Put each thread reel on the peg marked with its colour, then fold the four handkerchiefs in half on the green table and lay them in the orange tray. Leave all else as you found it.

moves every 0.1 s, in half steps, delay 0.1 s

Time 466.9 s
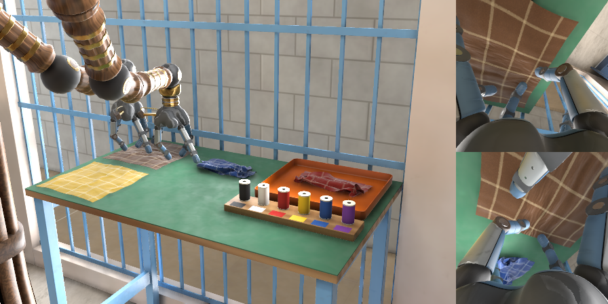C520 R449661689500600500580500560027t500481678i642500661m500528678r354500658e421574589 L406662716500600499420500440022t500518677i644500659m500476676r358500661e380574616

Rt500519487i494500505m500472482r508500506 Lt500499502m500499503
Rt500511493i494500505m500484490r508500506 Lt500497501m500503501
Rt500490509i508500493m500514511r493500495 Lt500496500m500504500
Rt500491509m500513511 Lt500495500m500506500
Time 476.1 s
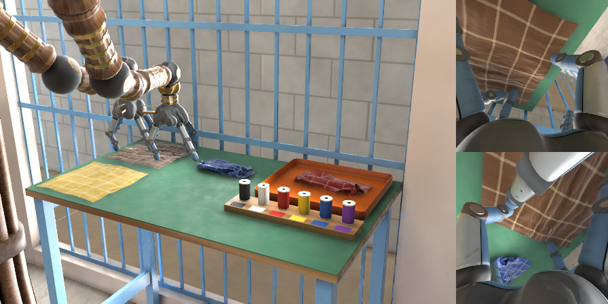C520 R448660691500600500580500560109t500436679i646500657m500564679r354500658e421573590 L408659715500600500420500440109t500565679i646500658m500436679r354500658e381574615

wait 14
R499500496 L499500496
R499502498 L499502496
R499504498 L499504498
R501504496 L499506498
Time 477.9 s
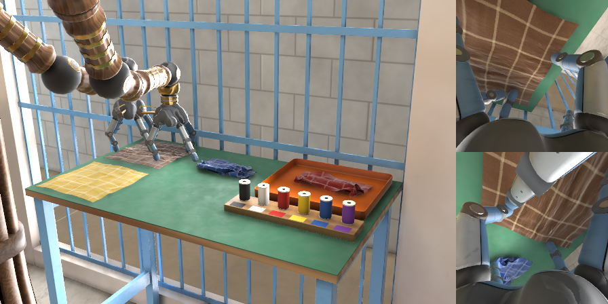C520 R448660691500600500580500560109t500436679i646500657m500564679r354500658e421572591 L408660715500600500420500440109t500565679i646500658m500436679r354500658e381574615

R501504496 L499506498
R499504498 L499504498
R499504496m500501500 L499502498
Lm500499500
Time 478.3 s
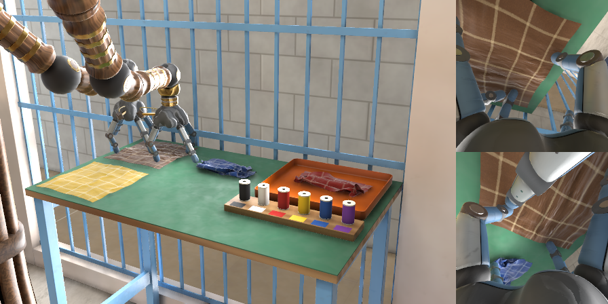C520 R448661691501600501580499560109t500436679i646500657m500564679r354500658e421573590 L408661715500600500420500440109t500565679i646500658m500436679r354500658e381574615

L499502498
R501504498m500501500
Rt500499500
hold
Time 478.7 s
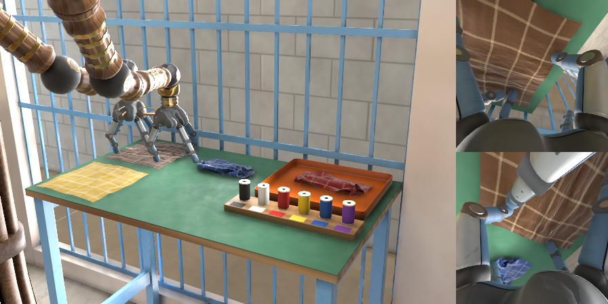C520 R448661691500600501580499560109t500435679i646500657m500564678r354500658e421572591 L408661715501600500420500440109t500565679i646500658m500436679r354500658e381574616

R499504496t500501500m500499501 L499502496t500498500m500501500
Rt500505500i498500502m500494500r503500502 Lt500495499i497500502m500507499r502500501
Rt500509499i494500505m500488499r507500506 Lt500492499i492500506m500512499r506500505
Rt500501500i500500499m500500501r499500499 Lt500492499i492500506m500513499r508500506
Rt500501500i502500498m500500501 Li492500506m500509499r508500506
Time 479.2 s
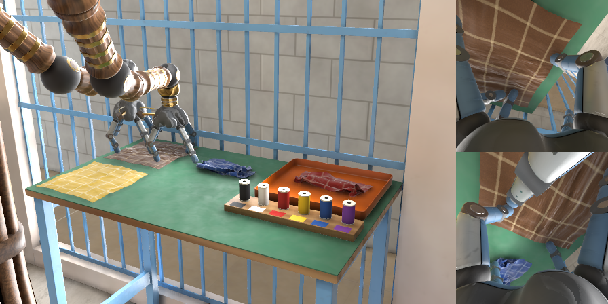C520 R448661691500600501580499560101t500440678i643500661m500560678r358500661e421572591 L408662715501600500420501440099t500559678i641500661m500441678r358500661e381575616

Lt500496500i492500505r508500506
Rt500499501m500502501 Li494500504m500503500r508500505
Lr507500505
Li500500501m500500501r502500502
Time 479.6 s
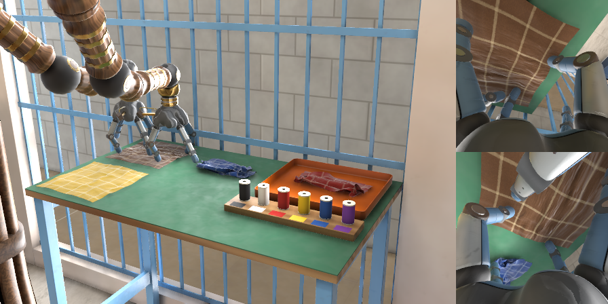C520 R448661691501600501580499560101t500440679i646500657m500561679r354500658e421572591 L408662715500600500420500440089t500555678i632500667m500447678r368500668e381574616

Rt500499500m501500500 Li501500500r498500499
Lt500502501i505500497m500498501r493500495
Lt500504501i510500493m500494501r488500491
Lt500505501i511500491m500493501r487500490
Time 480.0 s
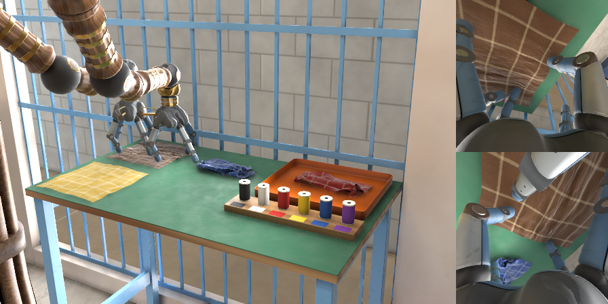C520 R448661691500600501580499560101t500440679i646500657m500560678r354500658e421572591 L408662715500600500420500440088t500555678i637500665m500447678r363500665e381574616

Lt500506500i509500493m500492501
Rt500500501 Lm500492501
Rm501499501 Lt500504500m500492501
Lm500492501
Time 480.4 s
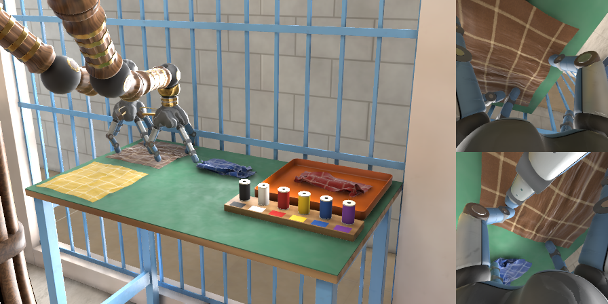C520 R448661691500600501580499560101t500440679i646500657m500561679r354500658e421572591 L408662715500600500420500440098t500561678i646500657m500443678r354500658e380575615

Lm499492502
Rt500502499m500498500 Lt500501500m500498501
Rt500507499i497500503m500492499r502500502 Lt500495499i498500502m500507499r501500501
Rt500510498i493500506m500487498r508500506 Lt500488498i494500505m500515497r505500504
Rt500510498i493500506m500486497 Lt500486497i490500508m500520495r509500508
Rt500507499i492500506m500490499r508500506 Lt500490498m500514497
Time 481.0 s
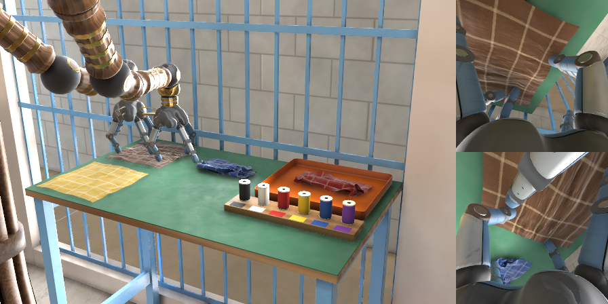C520 R448661691500600501580499560089t500446678i642500661m500555678r359500662e421572591 L408662715500600500420500440083t500554677i642500661m500451677r358500661e380575616

Ri492500506m500496500r508500506 L499498498t500504502i503500497m500490503r497500497
Ri492500506r508500505 Lt500511503i508500493m500482505r492500493
Rr505500503 Lt500507502i508500493m500487503
Rt500499501i503500498m500503501r497500498 Lt500506502m500491502
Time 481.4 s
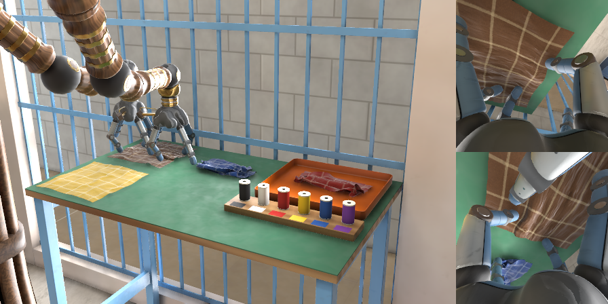C520 R448661691500600500580500560079t500450678i633500668m500549677r369500668e421572591 L408662715500600500420500440086t500555678i643500660m500449678r356500659e381574616

Rt500495501i511500492m500506501r490500493 Lt500503501m500492502r499500499
Rt500493501i511500491m500508502r489500492 Lm500492502
Rt500492501i510500492m500509502r490500493 Lm500492501
Rt500493501m500509502r493500495
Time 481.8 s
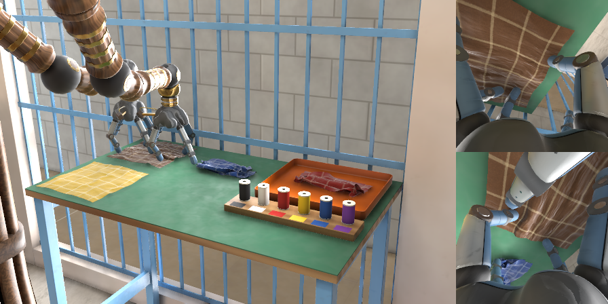C520 R448661691500600500580500560084t500447678i642500661m500550677r360500662e421572591 L408661715500600500420500440091t500557679i646500657m500446678r354500658e381574616

Rt500494501m500510502r496500497 Lm499492501
Rm500510502 Lm499493501
Rt500498501m500508502 Lt500499500m500499501
Rt500500501m500501501 Lt500493499i497500503m500509499r503500503
Rt500505499i497500502m500494499r502500502 Lt500488497i494500505m500517496r507500506
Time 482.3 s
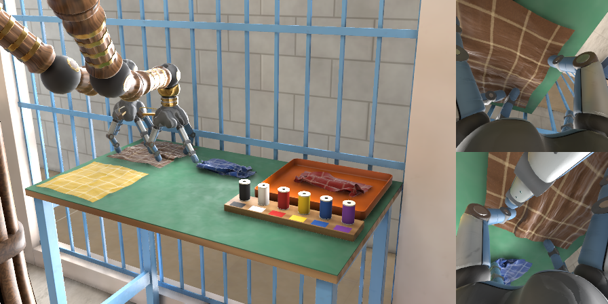C520 R448661691500600501580500560091t500443679i646500658m500554678r354500658e421572591 L408661715500600500420500440094t500557679i646500657m500443678r354500658e381574616

Rt500509498i493500506m500488498r506500505 Lt500500501i501500500m500501500r500500499
Rt500508498i492500506m500489498r510500508 Lt500505501
Rt500497501i503500497m500504501r498500498 Lt500508502r495500496
Rt500494502m500509502 Lt500507501m500494501
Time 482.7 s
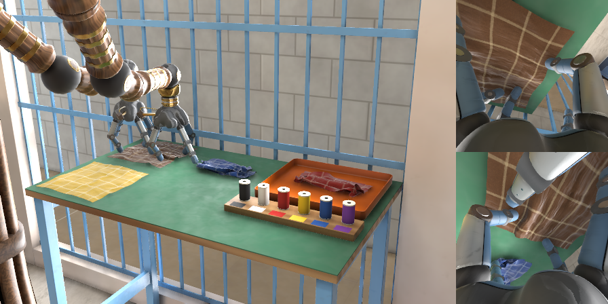C520 R448662691500600501580500560077t500450677i639500663m500546677r361500664e421572591 L408662715500600500420500440083t500552678i646500658m500449678r356500658e381574616

Rt500493502m500512502 Lt500506501m500494502
R499498498t500493502m500511502 L499498498
Rm500510502 Lm500495502
Rt500496501 Lt500499500m500495501
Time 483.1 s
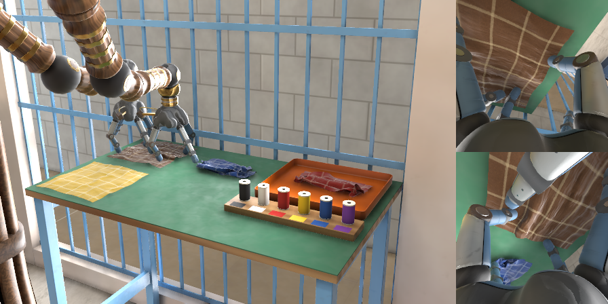C520 R448661691500600500580500560092t500444679i645500658m500556679r355500658e421572591 L408661715500600500420500440092t500558679i646500657m500446679r354500657e381574616

Lt500497499
Rt500498500
Rt500499500 Lt500498500
Rm500503501 Lt500500501
R501500496t500501500 L499498498t500500501m499500500
R501496496 L499494498t500494499i498500502m500508499r502500501
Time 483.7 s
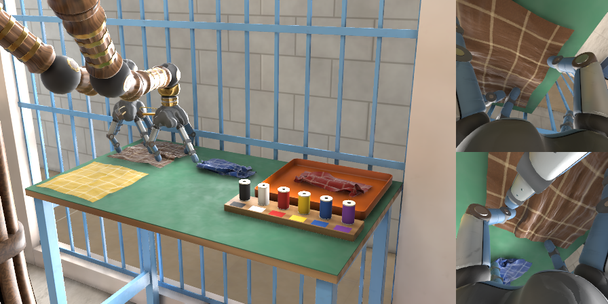C520 R448661691500600501580499560095t500442679i645500658m500557679r355500658e421572591 L408661715500600500420500440091t500555679i646500657m500445679r354500657e381574616

R499492498t500502500m500502501 L501490498t500495498
R499486498 L501484498t500499500i500500499m500500501r499500499
R499484496t500507499m500493499 L499484498t500496501i501500499m500502501
R501488496t500512499m500486499 L499488498501500502500t500490501m500507501
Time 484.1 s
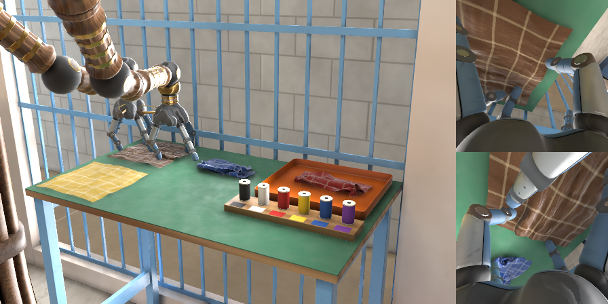C520 R448659691500600500580500560093t500445679i645500657m500558680r355500658e421573590 L408659716500600500420500440082t500551679i643500660m500449679r354500657e381574615

Rt500513500m500486499 L501492498t500488500m500513500
R502496499t500512500m500487500 Lt500496499m500506499r501500501
R504498499t500503499m500495499 L500498500t500488496i499500501m500518494r505500505
Rt500511496i497500503m500483494r504500504 L500496500t500499500i502500498m500502500r501500500
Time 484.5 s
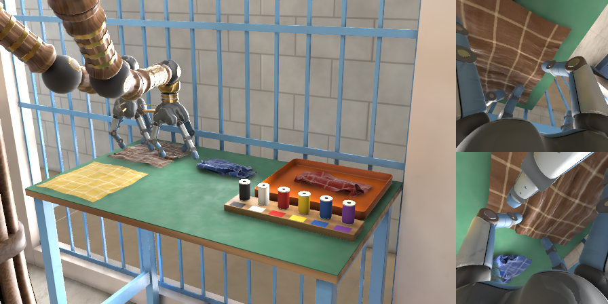C520 R449658691500600500580500560063t500460679i645500657m500542679r355500658e421572591 L408658716499600500420499440057t500539678i644500660m500462678r355500658e381574616

R501496498t500502500i501500500m500496500r499500499 L502496499t500492498i500500499m500512496r502500502
R501496498t500505499i499500502m500492498r501500501 L502498499t500502502i503500497m500495503r497500498
R503498497t500512495i493500506m500483493r504500503 L500498500t500496499i502500498m500506498r501500501
R503498497t500501500i499500500m500498500r499500499 L500498500t500503502i505500496m500494503r499500499
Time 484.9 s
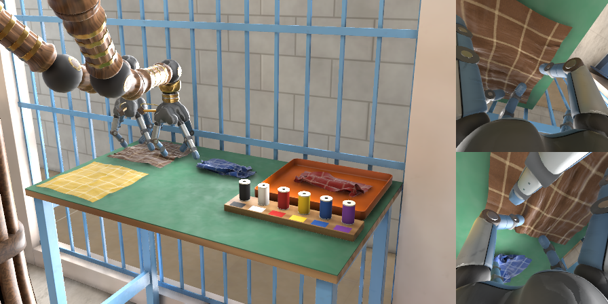C520 R449658691500600500580500560042t500468676i643500661m500530675r356500660e421572591 L409658716499600500420499440049t500535678i642500661m500467677r356500659e381573616

Rt500504499i499500500m500493498r503500503 L502496499i505500496r498500498
R501496498t500491504i507500494m500512505r496500497 L502496499
Rm500510504 L500498500
R503498497 L500498500t500501500m500499500
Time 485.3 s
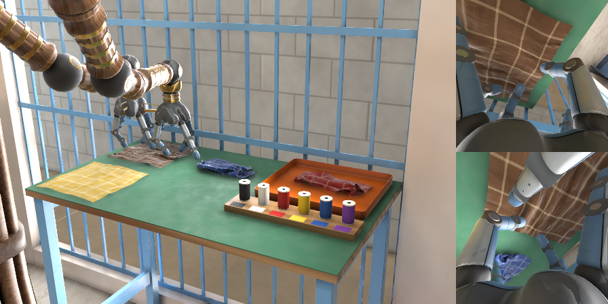C520 R450658691500600500580500560049t500465678i642500661m500534677r355500659e422572591 L409658717499600500420499440054t500537679i645500659m500463679r357500660e382573617

Ri504500496 L502498499
R501502498 L501502498
R499506498i502500498 L499506498
R499508498i504500496 L499510498
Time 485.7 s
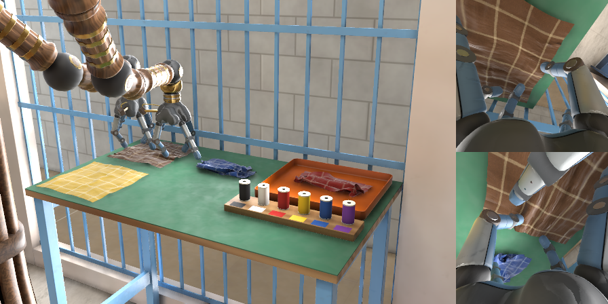C520 R450659691500600500580500560055t500463679i643500661m500537679r354500658e422572591 L409659717499600500420499440056t500538679i645500659m500462679r357500660e381573617

R499508498 L499510498
R499508496 L499510498
R499508496 L499508496
R499506496 L499506496
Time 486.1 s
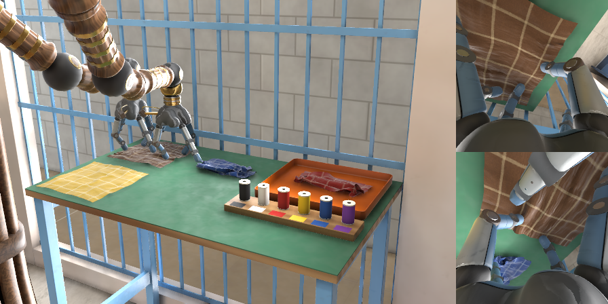C520 R450661691500600500580500560055t500462679i643500660m500537679r354500658e422571591 L410661717499600500420499440056t500538679i645500659m500462679r357500660e381573618

R501504496
hold
Rt500500501 L499504498
hold
Ri503500497 Lt500499500
